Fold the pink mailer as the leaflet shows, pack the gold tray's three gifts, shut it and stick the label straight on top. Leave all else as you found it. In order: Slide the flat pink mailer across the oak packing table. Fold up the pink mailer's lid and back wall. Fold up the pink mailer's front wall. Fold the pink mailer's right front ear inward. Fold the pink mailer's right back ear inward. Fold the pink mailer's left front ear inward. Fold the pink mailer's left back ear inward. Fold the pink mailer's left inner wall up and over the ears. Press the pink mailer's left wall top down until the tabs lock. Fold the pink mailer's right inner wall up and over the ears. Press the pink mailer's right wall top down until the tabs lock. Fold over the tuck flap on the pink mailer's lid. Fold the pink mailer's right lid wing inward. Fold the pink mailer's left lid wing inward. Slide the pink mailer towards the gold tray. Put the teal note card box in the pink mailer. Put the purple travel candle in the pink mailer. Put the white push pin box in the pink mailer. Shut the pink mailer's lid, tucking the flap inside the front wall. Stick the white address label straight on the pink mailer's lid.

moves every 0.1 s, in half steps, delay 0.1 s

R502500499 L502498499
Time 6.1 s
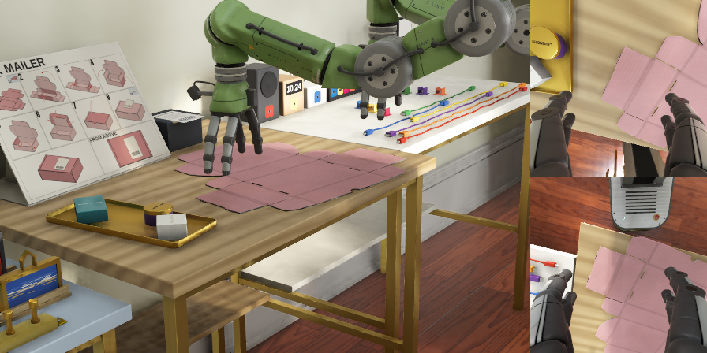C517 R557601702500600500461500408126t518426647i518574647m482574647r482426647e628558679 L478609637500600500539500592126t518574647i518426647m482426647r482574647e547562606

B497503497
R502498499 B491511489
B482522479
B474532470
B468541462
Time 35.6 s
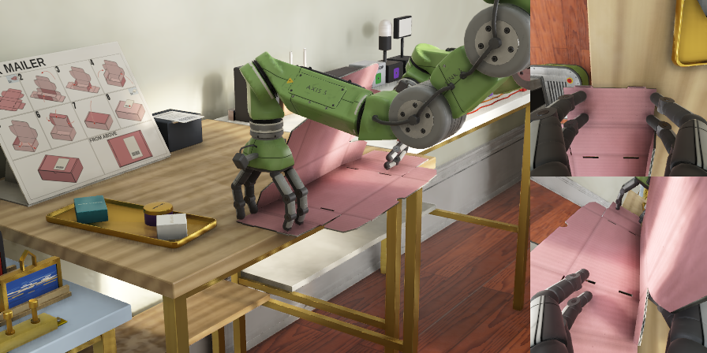C517 R548619677444562445417456534088t519451647i518555646m482551647r482451647e627570650 L494630610500600500421500561089t518552647i518447646m482447647r482551646e556574566

R506522508549468504500i500492501 Lm500508501
R500514513547466498500i500492500 Li500509502m500508501r500509501
R494510515546464493500i500492500 Lm500508501
R488506517545464492500i500492500r500494500
R485504517544460490500i500492500r500495500
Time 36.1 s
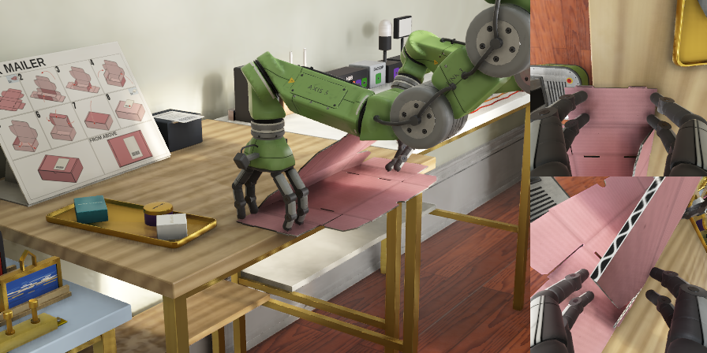C517 R551622680458582461415449486085t519451647i518551646m482549647r482453647e627572646 L494630610500600500421500561088t518552647i518448647m482448647r482552647e556574566

R484502515540458488500i500492501r500499500 Lr500509500
R483502514536458484500i500491501
R482502512535458479500 Lr500509499
R482502510533460474500i500490501 Li500508501
R483506504532460466500i500489501
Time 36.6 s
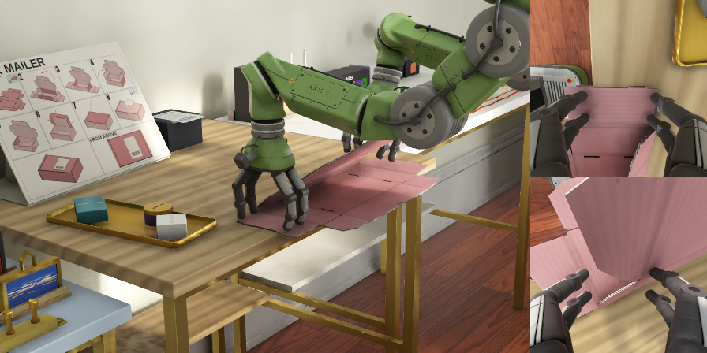C517 R549621684479596479425471441085t519451647i518552646m482549647r482450647e619569647 L494630610500600500421500561088t518552647i518448647m482448647r482552647e556574566

R484514500529464463500i500488501
R487520497525470461500i500486501 Lm500507501
R493522498519482472500i500486501
hold
Ri500485502
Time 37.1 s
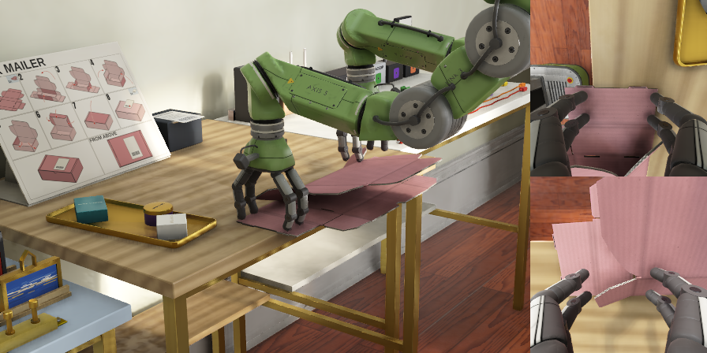C517 R546621684506600495439500420085t519451647i518552646m482549647r482450647e607564648 L494630610500600500421500561088t518552647i518448646m482448647r482552646e556574566

Ri500484502 Li500508502
hold
R497512503505498496500i500483501 Lm500506501
R488492510505488506500i500482501
R475472517505478516500
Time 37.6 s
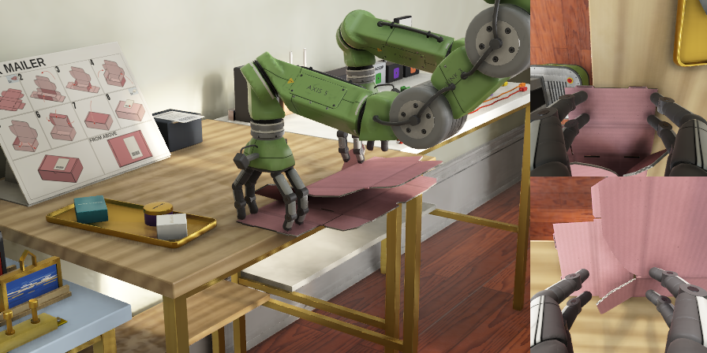C517 R546621684506600496441500419082t519451647i518549647m482549647r482450647e607565647 L494630610500600500421500561088t518552647i518448646m482448647r482552646e556574566

R464462522496470521500 Li500508502
R453460525488466520500i500496500
R449464529485468517500i500501500
R447468530487472516500i500505500
R446480531490474516500i500508500
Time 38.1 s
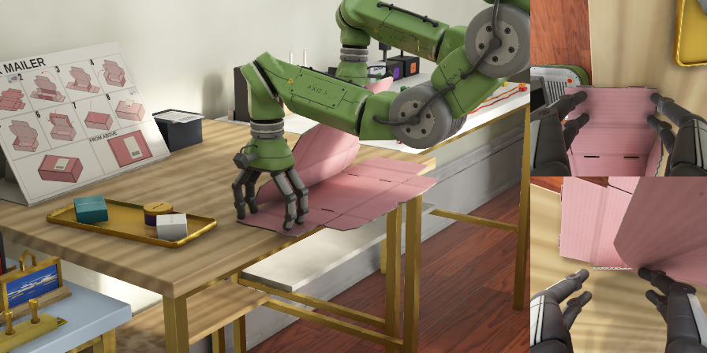C517 R536611691490599488466485407069t519451647i518536647m482549647r482450647e604561653 L494630610500600500421500561088t518552647i518448647m482448647r482552646e556574566

R442492534491478518500i500509500
R441502535491480518500i500509499
R443510538494482518500t500504500i500496499m500497500r500503500
R455522555494484518500t500510500i500489499m500492500r500508500
R474530573494484518500t500513500i500488500m500488500r500512500 Lm500507501r500510500
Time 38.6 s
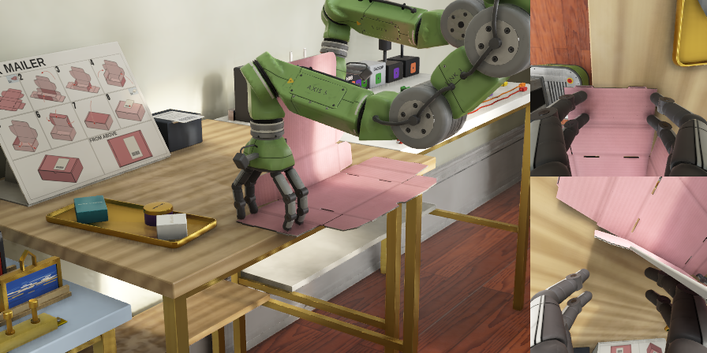C517 R522609700479595476489474404074t519453647i518543647m482548647r482452647e595552664 L494630610500600500421500561089t518552647i518447647m482448647r482552646e556574566

R508520576503480516500t500511500i500488500m500488500r500512500
R540504571510478512500t500511500i500490500m500488500r500512500
R558492556513476507500t500511500i500495500m500488500r500512500 Li500510502
R557484541515478503500t500505500i500496500m500494500r500510500 Lm500508501
R535490521510486500500t500505500m500495500r500505500 Li500510501r500511500
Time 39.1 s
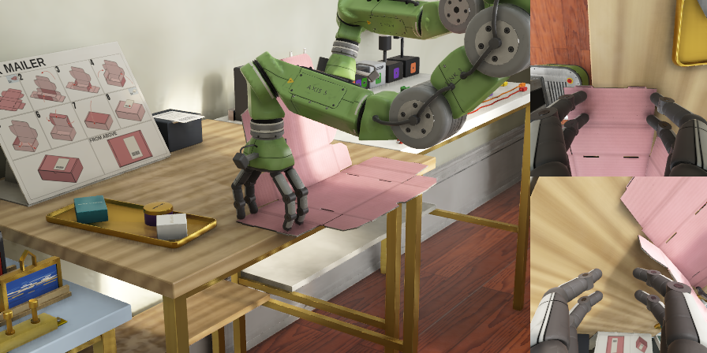C517 R532610718474594476514479403040t519472647i518528647m482529647r482471647e598548676 L494630610500600500421500561089t518552647i518447647m482447647r482551646e556574566

Rt500503499i500497499m500497499r500503499
Rt500510498i500488497m500487497r500511497
Rt500502500i500498500m500498500r500502500
R494504499500500500500t500506498i500491498m500491498r500509498
Rt500496501i500505502m500504502r500496502 Lr500511500
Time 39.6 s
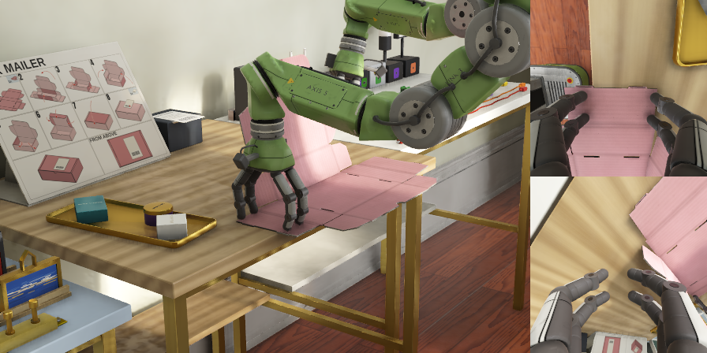C517 R533610719475594477516481403027t519478646i518521645m482522645r482478645e599548676 L494630610500600500421500561088t518552647i518448646m482448647r482552646e556574566

R498502501i500505501
R502498506502498499500
R505498506503496500500
Rm500501500r500499500
hold
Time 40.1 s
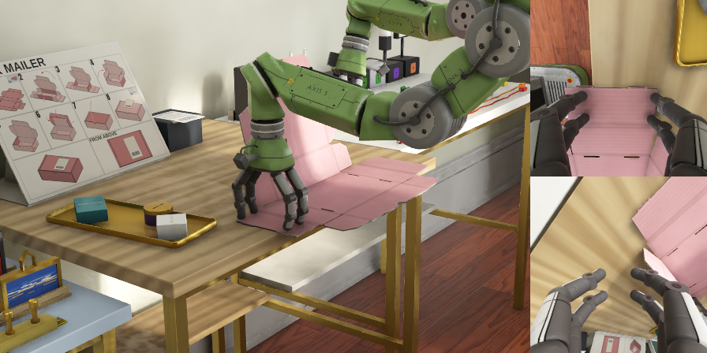C517 R535609720474594478518482403034t519475647i518525646m482525647r482475647e600549676 L494630610500600500421500561088t518552647i518448646m482448647r482552647e556574566

hold
Li500509502
hold
R491506502
R490506500
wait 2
Li500510502
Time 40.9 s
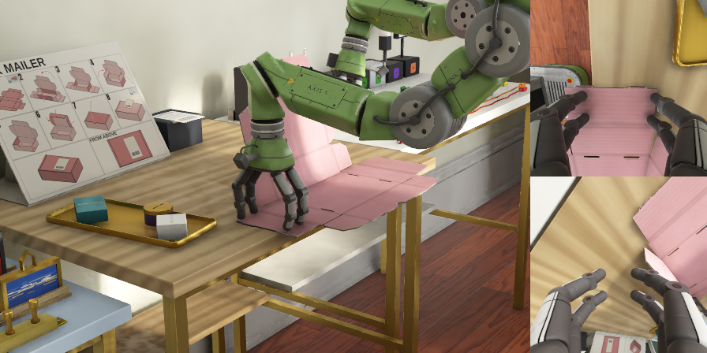C517 R534610720474594478518482403035t519475647i518525646m482525647r482475647e600549676 L494630610500600500421500561088t518552647i518448647m482448647r482552647e556574566

hold
R505502491504494499500 L505526496501494502500t500496500i500508501r500500501
R532498464512480498500 L507496499501486502500t500495500i500506500m500506500r500496500
R556494436519468498500 L510476502504474505500m500505500r500496500
R572488424523462497500 L511470504508458509500
R575488418524462498500 L517476505509448508500t500499500r500496500
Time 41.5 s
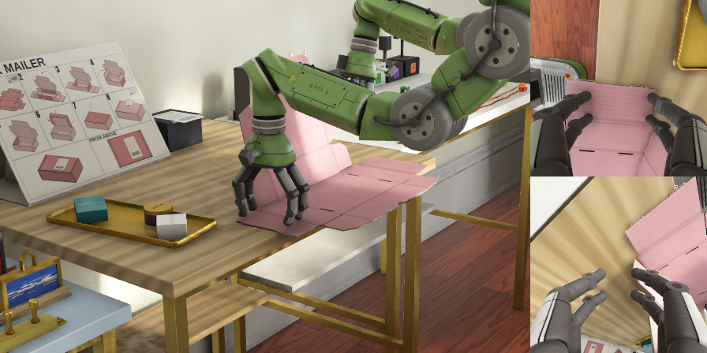C517 R542609712478596484533492406035t519475647i518525646m482525647r482474647e606558667 L495627611498600501414498550078t518548647i518454647m482453647r482550647e558574565

R566494413524466498500 L518486506511446507500t500499500
R549504408522470498500 L515490509511446507500t500497500i500509500m500509500r500492500
R534514405522476498500 L512494511512446506500t500501500i500501500m500501500r500499500
R523522401523480500500 L514496517514446504500t500499500i500499500m500499500
R519522400523482500500 L517496525515448503500
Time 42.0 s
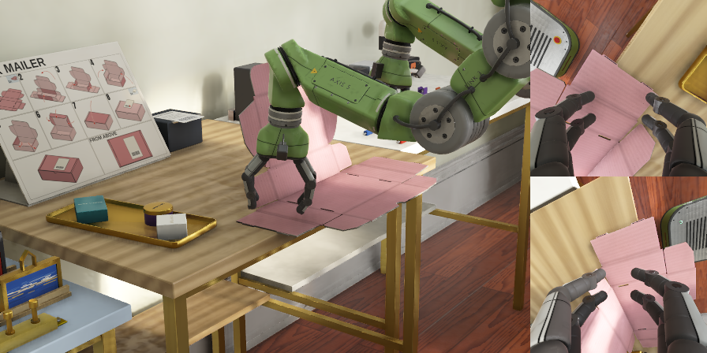C517 R556610686481598503558514420035t519475647i518525646m482525647r482474647e625574639 L499624614489599509401489496074t518546647i518456647m482456647r482545647e566575561

R520520398523484500500 L524494532518448503500
R523520399523484500500 L529496546521450504500
R523520399523484500500 L533496556524450504500
R522520400523484500500 L533496563524452501500t500501500
R518520405522484498500 L538500569526456500500
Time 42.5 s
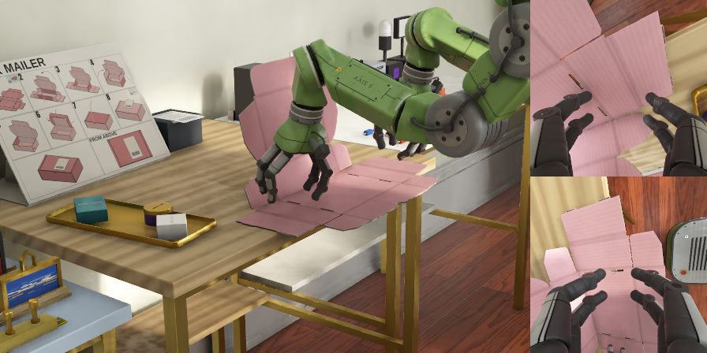C517 R561614662480596521568529433035t519475647i518525646m482525647r482474647e640579626 L505623625480596519412491454075t518545647i518455647m482454647r482546647e570576559

R519520412520484496500 L543504578523464500500
R516516428516488497500 L544512580514476499500
R511512453510492500500 L537520568507488499500
R504506476 L528526547
R502502490 L513528523
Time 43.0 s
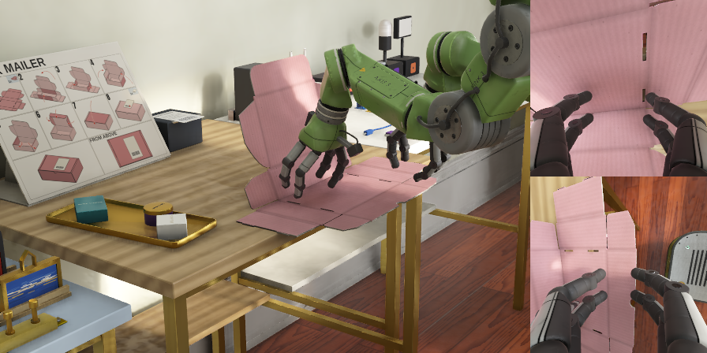C517 R565618644478592533575537446035t519475647i518525646m482525647r482474647e653580625 L516626646475593526426499433076t518546647i518454647m482454647r482546647e572576564

R502500496500500500500 L504530505
L500532497
L499538493
L498540494i500498502
R495502504 Lt500499500
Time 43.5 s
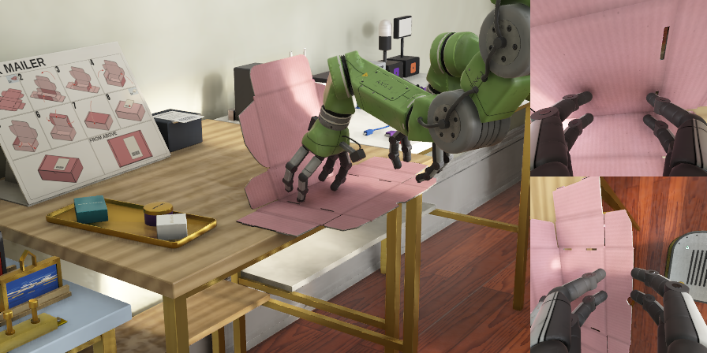C517 R566618643478592534575538446035t519475647i518525646m482525647r482474647e653580625 L516628647475593528426500433075t518546646i518455645m482454647r482546647e571576565

R494502505499500498500
hold
Lt501499501i500497503
L501538494
Lt501499502
R498500504
Li500496503
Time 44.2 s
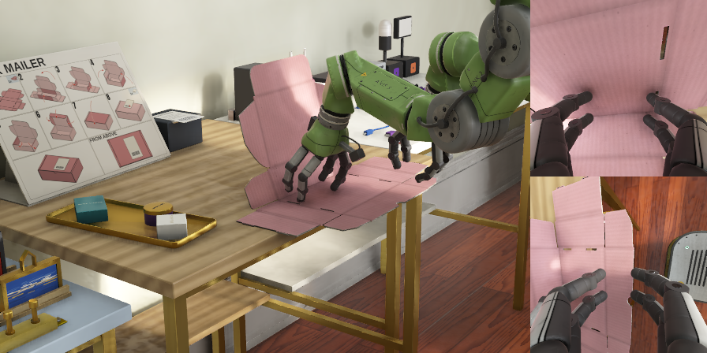C517 R565618643478592533575537446035t519475647i518525646m482525647r482474647e653580624 L516628647476593528425501434075t518547646i518455645m482454647r482546647e571576565

Li500496503
hold
R495502504 Li500495503
hold
R496518501505500503500 Li500494503
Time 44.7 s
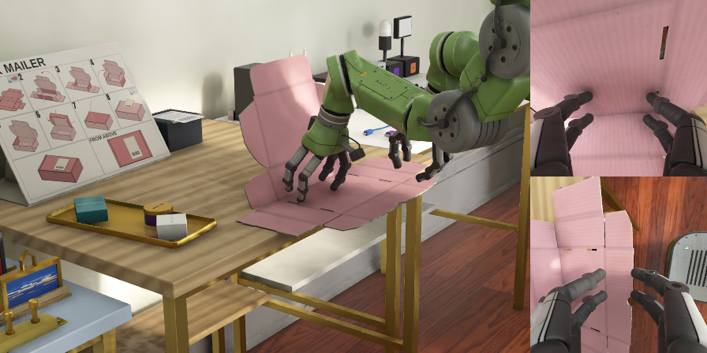C517 R566618644478592533575537446035t519475647i518525646m482525647r482474647e653580624 L516628647476593528425501434075t518546647i518456646m482454647r482546647e571576565

R493540498511500507500 Lt500498500
R493552495515500509500
R493552495515500509500 Li500493502
R492548499513500507500
R487544503512500508500 Li500493502
